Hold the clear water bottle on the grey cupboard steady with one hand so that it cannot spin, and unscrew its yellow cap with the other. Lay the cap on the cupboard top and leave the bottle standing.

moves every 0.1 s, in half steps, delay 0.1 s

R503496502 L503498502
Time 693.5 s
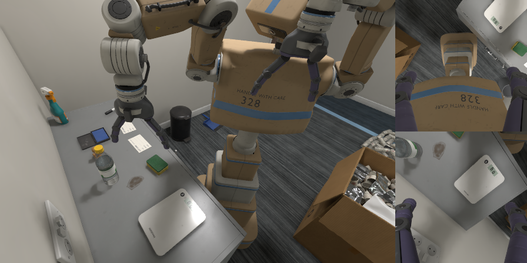C542 R467594339500600500599500489126t500426646i500574647e511515375 L560557352500600500401500511126t500575646i500426647e618507385

Re493494507
Re488484518
R502498504e482478527
Re481478528
Rt500503500i500497500e479480527
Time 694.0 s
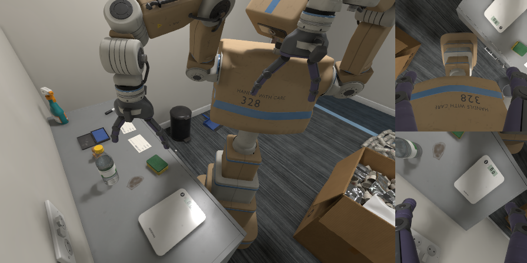C542 R467594339500600500599500489126t500426646i500574647e509512379 L560557352500600500401500511126t500575646i500426647e618507385

R492500512505498503500t500512500i500488500
R479506524510496507500
R458516544518490512500t500510499i500489499 L503498502
R439524563528486516500t500507500i500490500
R427528576534484518500t500506500i500489500
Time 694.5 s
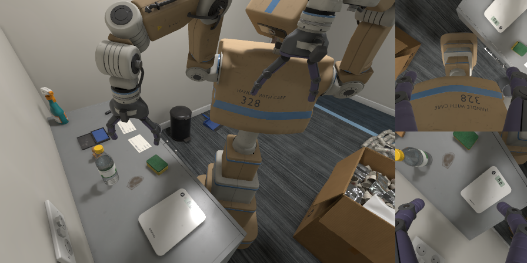C542 R460597346494599510600506494104t500439646i500560647e507511380 L560557352500600500401500511126t500575646i500426647e618507385

R422528585539480517500t500505500i500495500
R423528590542476516500t500506500i500496500e506558444
R425528594545474516500t500507500i500496500
R429528595549468513500t500502501i500488500
R431534596551462510500t500498500i500498500
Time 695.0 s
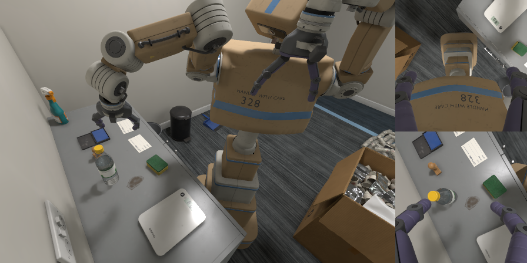C542 R439605369477588541597517519085t500449646i500550647e509524367 L560557352500600500401500511126t500575646i500426647e618507385

R433542590552454508500t500501500
R433550583552448508500
R435554579552442506500
R437552576553440504500
R442542569554442502500e507628486
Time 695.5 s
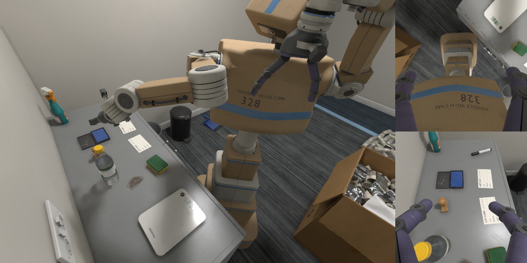C542 R419618391449562560577502564083t500450646i500549647e512554352 L560557352500600500401500511126t500575646i500426647e618507385

R447530561555444501500e505618496
R454520554560446497500
R462512547563450496500
R472504539564454497500
R478500533566458498500
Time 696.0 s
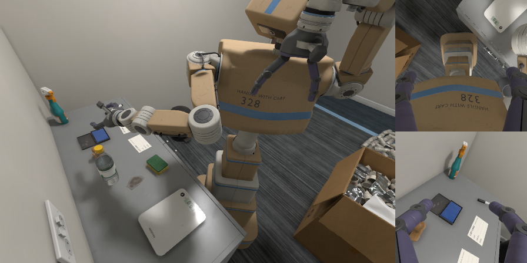C542 R406623405422532554540459582083t500450646i500549647e513585351 L560557352500600500401500511126t500575646i500426647e618508385

R484496528566460498500
R488494525565460496500e518588546
R493496522567460497500e508566539
R497496519569464501500e502556537
R502496516569466501500e499556540
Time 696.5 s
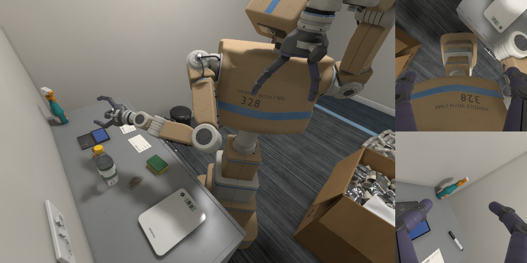C542 R401622411406508534512416552083t500450646i500549647e517609361 L560557352500600500401500511126t500575646i500426647e618507385

R504494512572464500500e497560548
R508496506571466502500e493558550
R509498501569468505500e489556553
R512502493570466506500e490558561
R513504487572466507500e494556570
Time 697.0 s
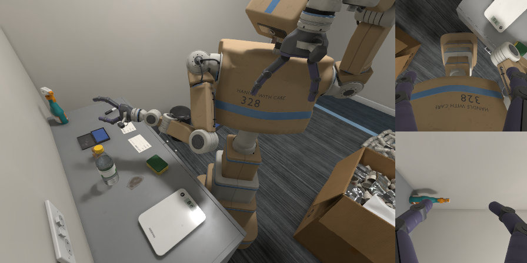C542 R402622412400493505506400493083t500450646i500549647e516623373 L560557352500600500401500511126t500575646i500426647e618507384

R515510481573466510500e493550572
R518514476569466512500e494544570
R524522468568464514500e499542577
R526528462568462514500e504538580
R532536459565462517500e506532581
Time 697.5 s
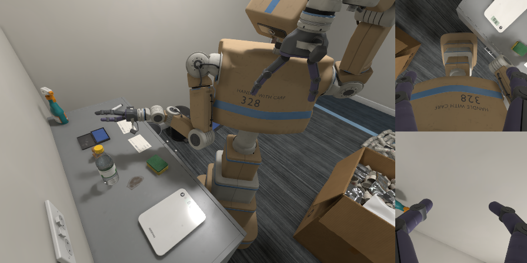C542 R407627404405492469526425439083t500450646i500549647e515636391 L560557352500600500401500511126t500575646i500426647e617507384

R537540460563460521500e510526586
R548550460562456520500e514520591
R559556465558454517500
R569564469555452518500
R572566471552450520500e509504595
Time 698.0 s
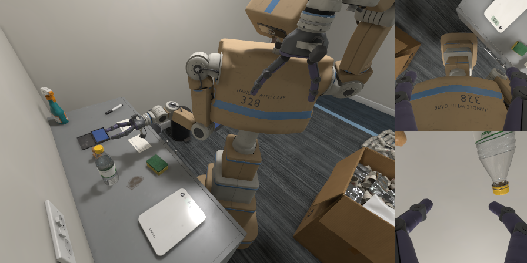C542 R419641392425505435562474426083t500450646i500549647e518642413 L560557352500600500401500511126t500575646i500426647e617507384

R558552478539458517500e507500587
R541538486525468512500e503496567
R524520492514482507500e499496540
hold
hold
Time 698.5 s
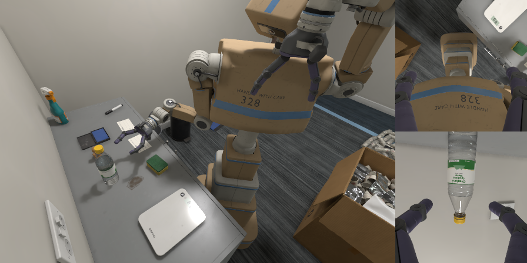C542 R431653387444517419582500443083t500450646i500549647e520642432 L560557352500600500401500511126t500575646i500426647e617507384

hold
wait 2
R503494502
R503492502
hold
hold
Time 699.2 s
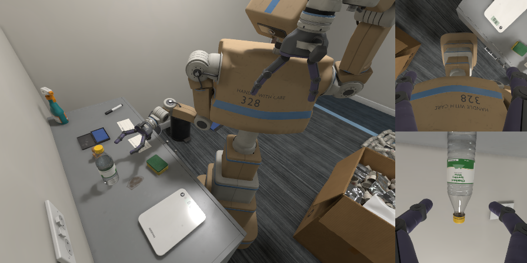C542 R431652387444518419582500443083t500450646i500549647e521642432 L560557352500600500401500511126t500575646i500426647e617508384

R490500486e492502502
R478504468e483502503
R464510449e473504501
R455514438e462506484
R457514438500500500500
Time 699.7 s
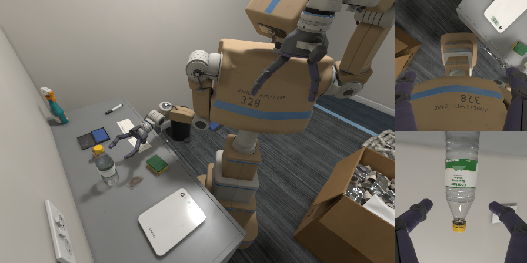C542 R425654380444517419583500444083t500450646i500549647e518642432 L560557352500600500401500511126t500575646i500426647e617508384

R464510447t500506500i500494500
R472506459t500503500i500495500
R481502471t500514499i500479498
R493498486t500507500i500495500
Rt500500499i500498500
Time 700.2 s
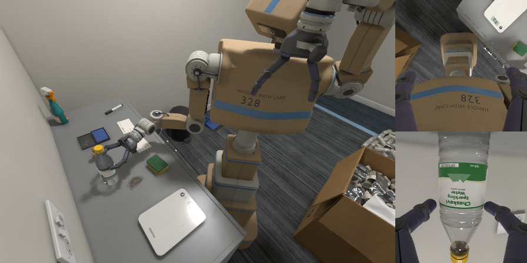C542 R417657368445517418583500444062t500459646i500537646e509643426 L560557352500600500401500511126t500575646i500426647e618507384

Rt500501500
Rt500504500i500495500
Rt500505500i500495500
Rt500505500i500495500
Rt500507499i500490499
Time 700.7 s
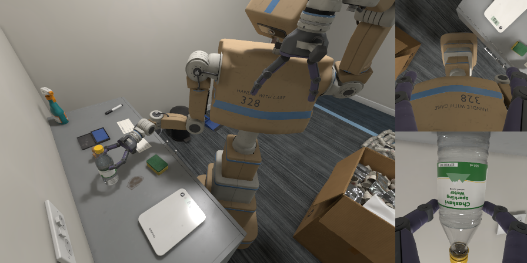C542 R416657367444517419583500444059t500461646i500537647e509643426 L560557352500600500401500511126t500575646i500426647e618507384

Rt500520495i500471492
Rt500532490i500455482
Rt500534488i500453479
Rt500536487i500452478
Rt500535488
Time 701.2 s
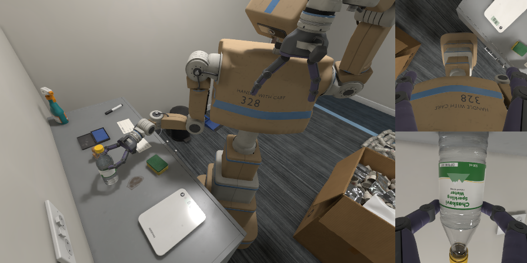C542 R416657367444517419583500444050t500466645i500532646e509643426 L560557352500600500401500511126t500575646i500426647e618507384

Ri500454479
hold
R502494501 Lt500495500i500506500
R502482501 L506504499500506500500t500488500i500512500
R503464502 L509512497500512500500t500488500i500512500
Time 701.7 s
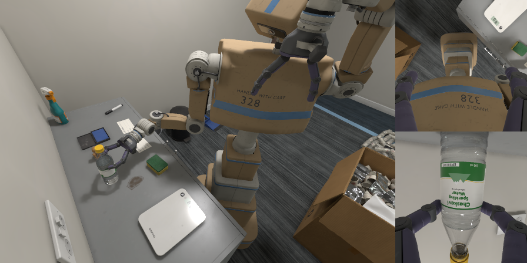C542 R416657367444518419583500444048t500467645i500532646e509644426 L560557352500600500401500511125t500571646i500430647e618507384

R514442500499496502500 L512520493500520500500t500490500i500511500
R529428496502492501500e497500505 L516526491499528502500t500493500i500511500
R558442488503482499500e503498517 L516530487499530502500t500495500i500511500
R586464483503474499500e515494546 L517532485500532500500t500495500i500511500
R601484479503470499500e524490569 L516530487500532500500t500494500i500511500
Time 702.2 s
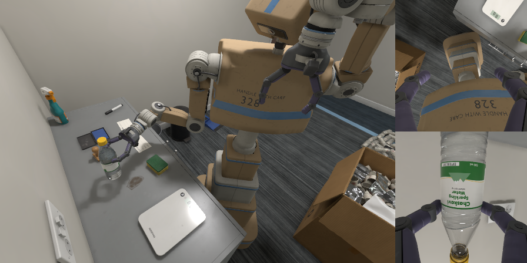C542 R425644365452519415587500451048t500468645i500532646e510643428 L563564349500600500406500533092t500557646i500448647e618507385

R607492477503468499500e523488563 L515532488500532500500t500493500i500511500
R607496477503466499500e517486557 L515532488499530502500t500492500i500511500
R605498476503466499500e513484557 L514530486499532502500t500492500i500512500
R608498476503466499500e509484552 L517530485498532499500t500492500i500511500
R608496476503466499500e504486544 L516532487498532499500t500492500i500505500
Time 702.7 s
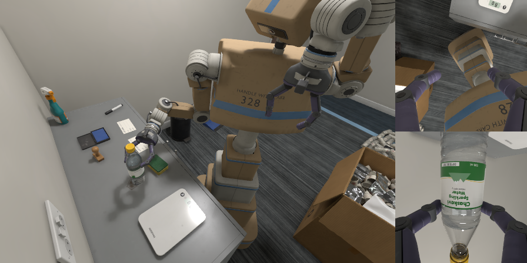C542 R453643359478523405597501477048t500468645i500532646e516640443 L566572344500600501419500559065t500546646i500464647e617507386

R608496476503466499500e502488537 L516532487499532502500t500493500i500505500
R604498478503468499500e501490524 L516530487499532502500t500489500
R605498476500468500500e494492523 L516530487498532499500t500496499i500508498
R605496476500466500500e493496514 L514530486498532499500t500486497i500522494
R604496478500468500500e486496510 L513530487499530502500t500496499i500504499
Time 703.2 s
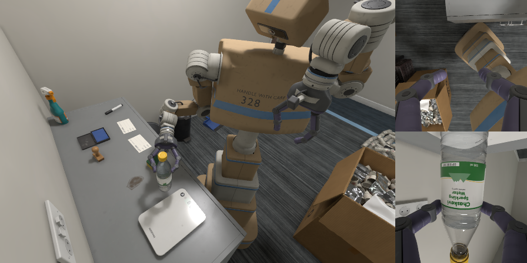C542 R481644352506525403600501506048t500468645i500532646e518637452 L569582340501600500439500579044t500534646i500473646e617507386

R606496475500466500500e482498505 L516530487499532502500t500498501i500494502
R606498475501466498500e486506493 L516530487500532500500i500488503
R603498475501468498500e483508486 L515530488500532500500
R605498476498468499500e480510484 L513532487498532499500
R605496476498468499500 L516530487497532501500
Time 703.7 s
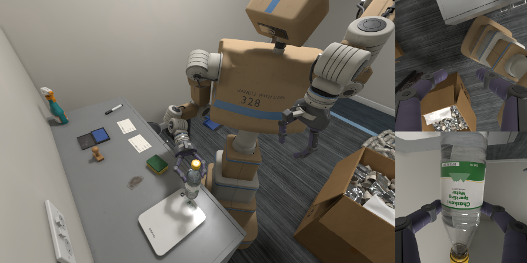C542 R509644345534526409594500535048t500468645i500532646e515637452 L573590336500600501464499593042t500530646i500472647e617508382

R603496475498468499500 L515530488499530502500
R604496474498468499500e479514459 L516530487500530500500
R606498475498466499500e478514454 L514532486500532500500
R608498476498466499500e490516443 L514532486498532499500
R606498475497468498500e504516433 L516532487498532499500
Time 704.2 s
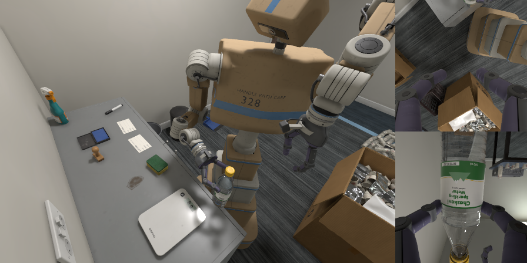C542 R537645338559524423579499561048t500468645i500532646e512641443 L576599332500600501492499600042t500530646i500471647e618510378

R604496474497468498500e497512433 L515530488500532500500
R607496473497468498500e490510428 L515530488499532502500
R607498473497468498500 L513528487499530502500
R599498475498470496500 L511522491500524500500
R588496477498474496500 L509514494498516499500
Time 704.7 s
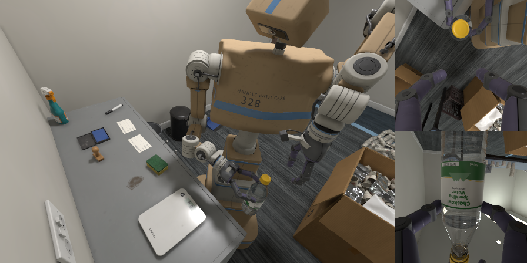C542 R566645331579520442559500581048t500468645i500532646e512643426 L579608328500600500520500598042t500530646i500471647e619513372

R567496482497480498500 L506506499498508499500
R546496490497486498500
R522496496
R507494500500498500500
hold
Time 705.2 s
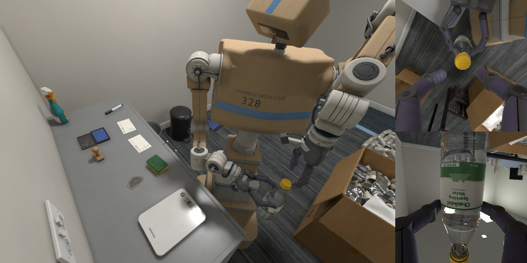C542 R579645328587517453547500588048t500468645i500532646e514643413 L580609327500600500525500597042t500530646i500471647e619514370

hold
hold
hold
L502498504
L504496505
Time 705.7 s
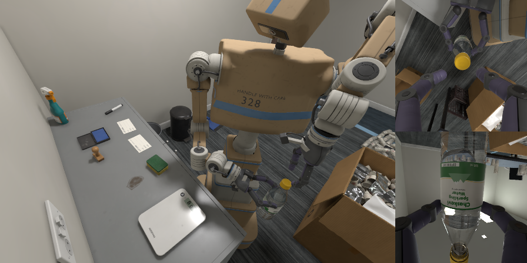C542 R579645328587518454547500588048t500468645i500532646e514643413 L580609327500600500525500597042t500530646i500471647e619514370

hold
hold
hold
L499514504499500502500e507508483
L498530506e506514473
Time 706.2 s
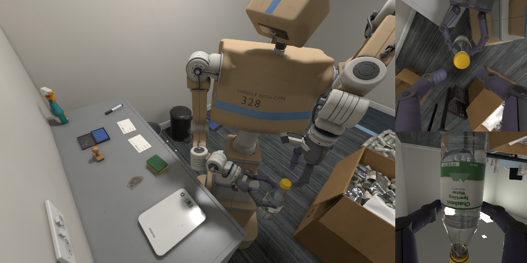C542 R579645328587518453547500588048t500468645i500532646e514643413 L580609327500600500525500597042t500530646i500471647e619514371

L498538506499500502500e504520469
L499536504e503522471
L499534504e503522471
L501528503e502520475
L501516503e501514484
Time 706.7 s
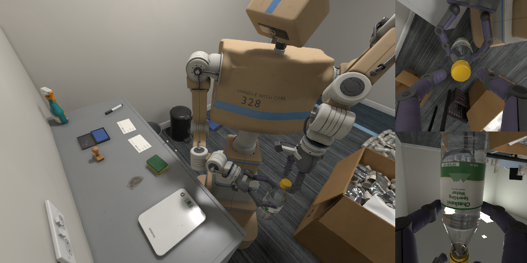C542 R579645328587518453547500588048t500468645i500532646e514643413 L579619328499600499525501597042t500530646i500471647e620518364

Le500506493
hold
Lt500494500i500505500
hold
Lt500494500i500505500
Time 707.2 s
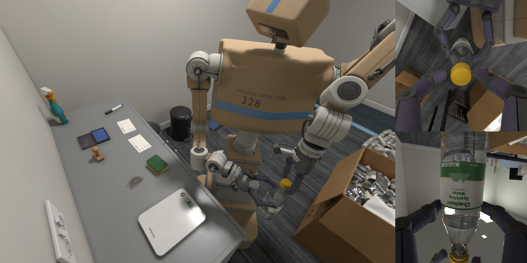C542 R579645328587518453547500588048t500468645i500532646e514642413 L579621328499600499525501597038t500527646i500473647e620519362

Lt500494500i500505500
Lt500494500i500505500
Lt500497500i500502500
Lt500488495i500518493
Lt500476489i500535483
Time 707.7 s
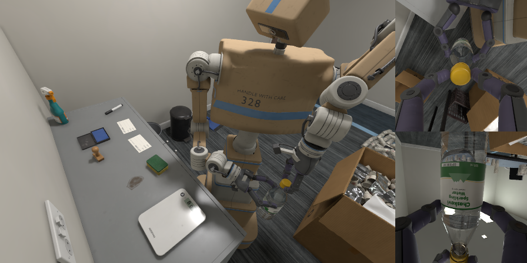C542 R579645328587518453547500588048t500468645i500532646e514642413 L579621328499600499525501597028t500521647i500477647e620519362

Lt500468482i500545472
Li500544473
Lt500469483i500545473
Lt500470484
hold
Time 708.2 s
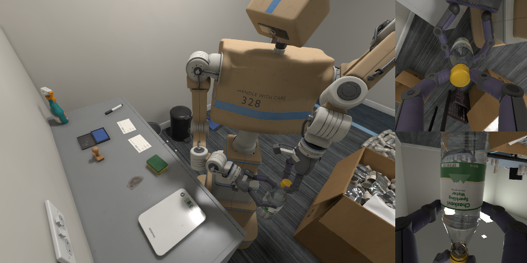C542 R579645328587518454547500588048t500468645i500532646e514642413 L579621328499600499526501597023t500518645i500479646e620519362

hold
hold
hold
L502494501
hold
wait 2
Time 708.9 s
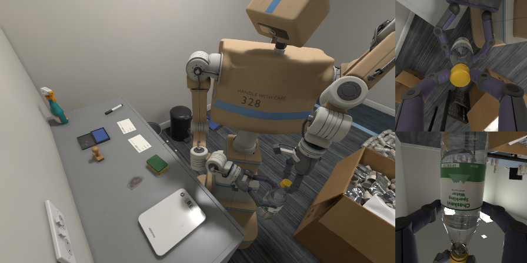C542 R579645328587518454547500588048t500467645i500532646e514642413 L579621328499600499526501597023t500518645i500479646e620519362

Lt500484494i500525490
L503496502t500499500i500501500e507504493
Lt500502500i500498500e509506489
L505496503t500503500i500496500
Lt500506500i500495500
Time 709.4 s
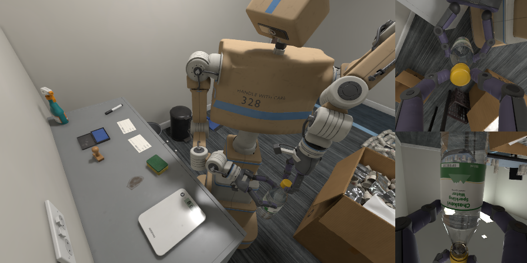C542 R579645328587518454547500588048t500468645i500532646e514643413 L579621328499600499525501597028t500521646i500477647e622520361

Lt500507500i500495500
Lt500505500i500498500
L502498501t500502500
hold
L501500503
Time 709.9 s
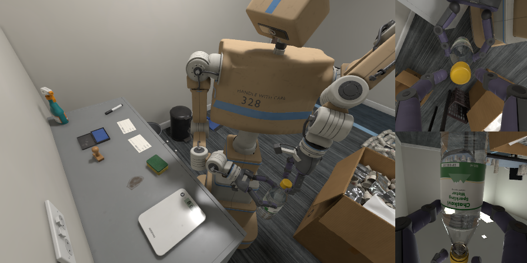C542 R579645328587518453547500588048t500468645i500532646e514643413 L580621328499600499525501597040t500528646i500472647e622520361

L501502503t500495500i500505500
hold
Lt500495500i500505500
L502498504t500495500i500505500
Lt500495500i500505500
